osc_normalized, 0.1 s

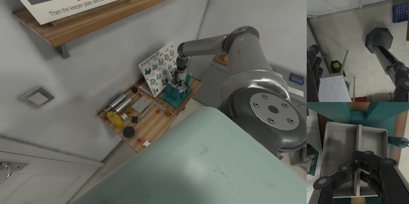R 498 -576 99, 1 -12 -99, -94 -34 3, 1, tips 0 -9 144, 23 -1 143, 0 10 147, -23 6 146. L 294 468 577, 0 -2 -100, 0 -100 2, 126, tips 0 76 145, 23 -74 147, 0 -74 147, -23 -74 147. Base. Head -36 56. Camera 111 -42 767, 45 -32 -83, -59 -81 0

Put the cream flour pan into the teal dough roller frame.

[-0.003, 0.001, -0.027, 0.000, 0.000, 0.000, 1.00, 0.000, 0.000, 0.000, 0.000, 0.000, 0.000, 0.000, 0.000, 0.000, 0.000, 0.000, 0.000, 0.000, 0.000, 0.000, 0.000, 0.000, 0.000, -1.00, 0.000, 0.000, 0.000, 0.000, 0.000, 0.000, 0.000, 0.000, 0.000, 0.000, 0.000, 0.000, 0.000, 0.000, 0.000, 0.000, 0.000]
